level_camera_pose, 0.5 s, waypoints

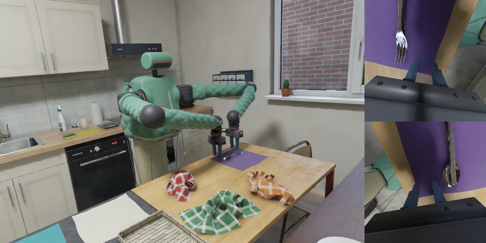R 177 552 1375, 0 100 0, 63 0 -78, 32. L 310 550 1482, 0 100 0, -63 0 78, 32. Base. Camera 707, -2 23 97, 100 8 0
R544638594500600500563500422032 L578638620500600500437500578032 B500500500

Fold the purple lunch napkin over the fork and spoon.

R545641593500600500563500422032 L578641620
